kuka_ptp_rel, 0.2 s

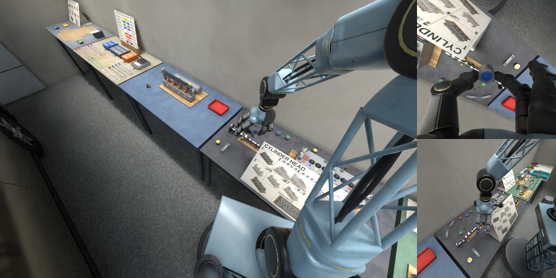R joints -14 16 6 123 -3 40 -78, 552 168 308, 1 0 -100, -17 99 0, 28, tips 0 -27 175, 30 96 176, 0 24 177, -30 95 176. Torso joints 637. Base. Camera 7 230 937, 54 20 -82, 35 -94 0

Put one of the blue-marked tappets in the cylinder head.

PTP_REL {A1 1.92, A2 -1.47, A3 -3.54, A4 -0.07, A5 2.02, A6 1.53, A7 4.11}
GRIP(13.0)
